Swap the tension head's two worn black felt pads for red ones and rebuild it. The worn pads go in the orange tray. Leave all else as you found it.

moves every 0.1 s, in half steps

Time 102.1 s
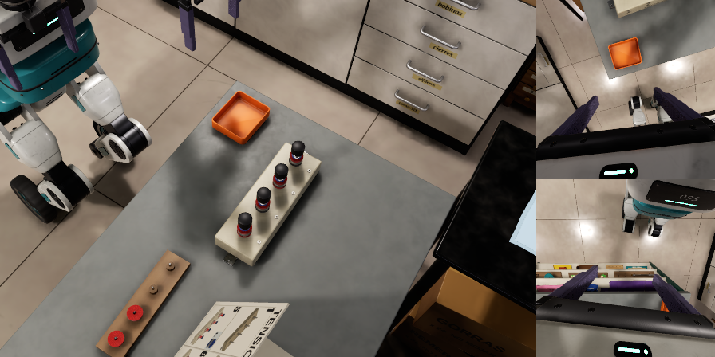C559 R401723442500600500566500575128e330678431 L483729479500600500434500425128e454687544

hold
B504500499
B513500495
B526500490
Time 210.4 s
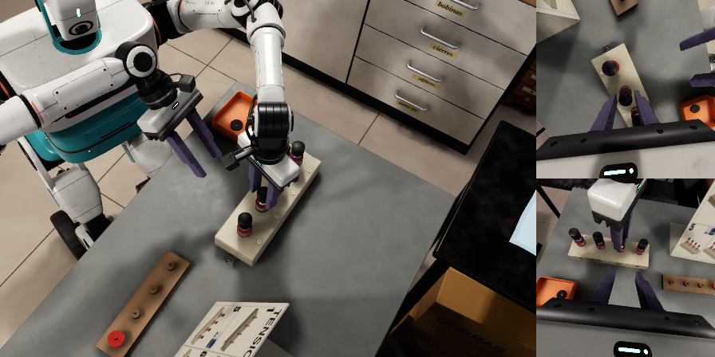C559 R484749402548582469446500416046e390695379 L512762392500600500444500583041e507702466

L500506500500614500500
L500506500500614498500
L500508500500614498500
L500508500500614500500
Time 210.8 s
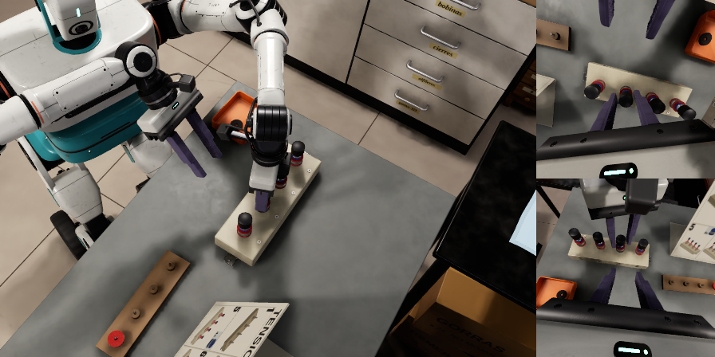C559 R484749402548582469446500416046e391695379 L512764392500600500528500596041e509705466

L500506500500614500500
L500506500500614500500
L500506500500614500500e508512500
L500506500500614500500
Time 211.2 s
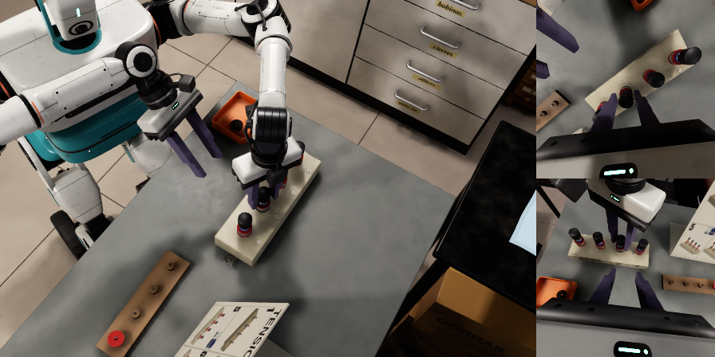C559 R484749402548582469446500416046e390695379 L512765392500600500592500539041e511709466

L500506500500614500500
L500508500500612500500
L500508500500612500500
L500508500500614500500e505510497
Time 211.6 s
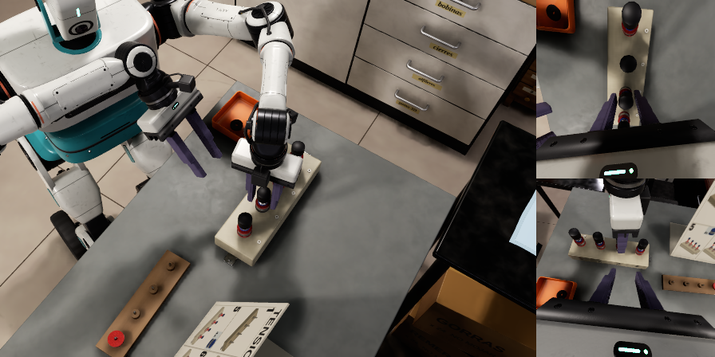C559 R484749402548582469446500416046e390695379 L512767392500600500589500455041e514713466

L500506500500614500500
L500504500500614500500
L500504500502614500500
L500502500500614500500
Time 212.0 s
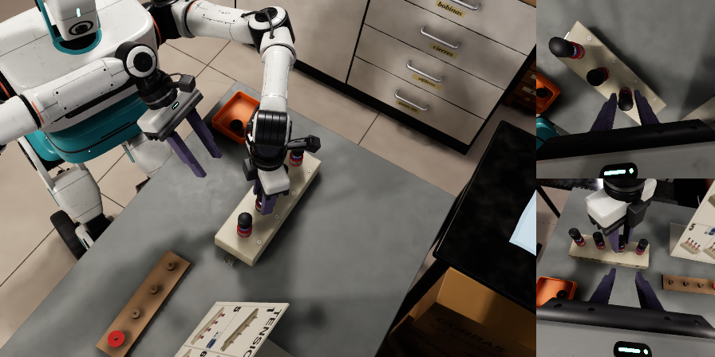C559 R484749402548582469446500416046e390695379 L512768392500600500532500405041e515715465

L500500500500614500500
L502500500500614500500
L500500500500614500500e500502498
L500500500500604498482
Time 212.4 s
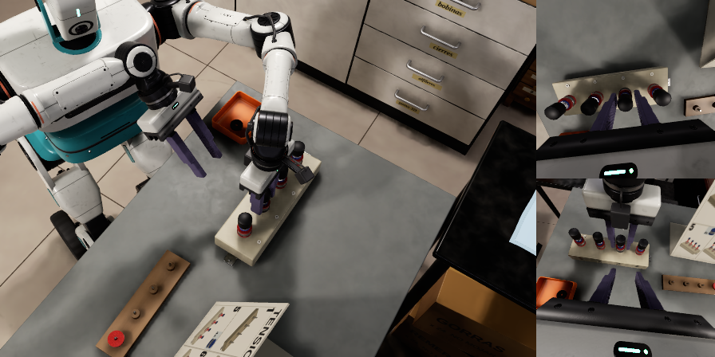C559 R484749402548582469446500416046e390695379 L513768392499600500438499421041e515717465

L500500500500564498500
L500502500500524500500
hold
hold
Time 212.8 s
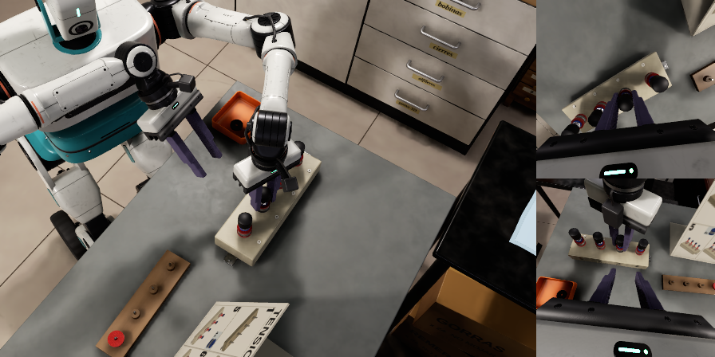C559 R484749402548582469446500416046e391695379 L513768392500600500418500443030e516718465

hold
L498500500500498500490
hold
hold
L498500500500454500500
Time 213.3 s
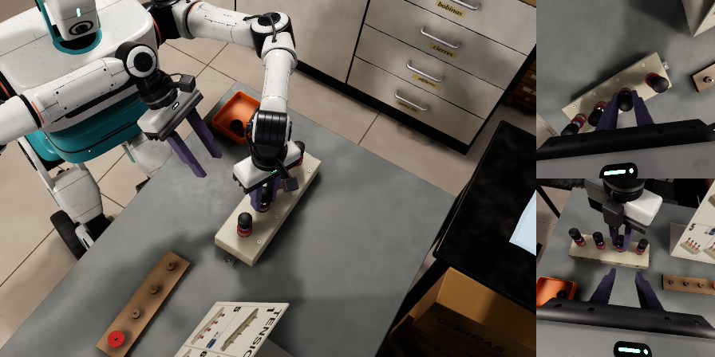C559 R484749402548582469446500416046e391695379 L513768392500600500418500442029e515718465

L500498500500406500500
L498498500500392500500
L498498500500390500500
L498498498500390502500
